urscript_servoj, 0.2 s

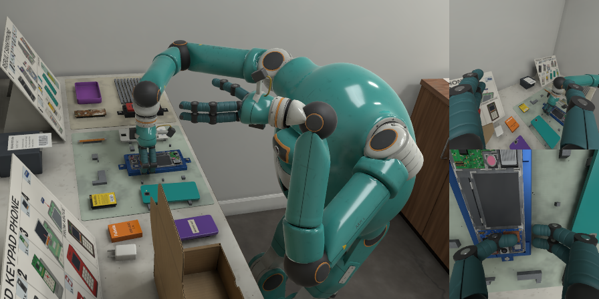R joints 71 73 -51 112 -96 87 153, 462 -256 14, 3 6 -100, 16 99 6, 20, tips 0 -18 124, 12 19 131, -12 20 131. L joints 71 29 9 136 -121 87 -71, 458 61 402, 63 -78 -7, -78 -63 1, 126, tips 0 75 145, 12 -74 147, -12 -74 147. Torso joints 436. Base. Camera 876 842 846, -44 -72 -54, -88 47 10
servoj([1.2468, 1.2662, -0.8881, 1.9502, -1.6741, 1.5216, 2.6756]) # right
rq_move(214) # right
set_thumb([0.000, -0.018, 0.124]) # right
set_index([0.012, 0.019, 0.131]) # right
set_middle([-0.012, 0.020, 0.131]) # right
servoj([1.2331, 0.5003, 0.1611, 2.3810, -2.1119, 1.5128, -1.2394]) # left
rq_move(0) # left
set_thumb([0.000, 0.075, 0.145]) # left
set_index([0.012, -0.074, 0.147]) # left
set_middle([-0.012, -0.074, 0.147]) # left
set_torso([0.436])
set_base([0.000, 0.000, 0.0000])

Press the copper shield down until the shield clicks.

servoj([1.2287, 1.2593, -0.8947, 1.9403, -1.6802, 1.4966, 2.6633]) # right
rq_move(199) # right
set_thumb([0.000, -0.025, 0.135]) # right
set_index([0.012, 0.019, 0.130]) # right
set_middle([-0.012, 0.019, 0.131]) # right
servoj([1.2410, 0.5017, 0.1596, 2.3746, -2.1125, 1.5127, -1.2403]) # left
set_torso([0.435])
set_base([0.000, 0.000, 0.0001])
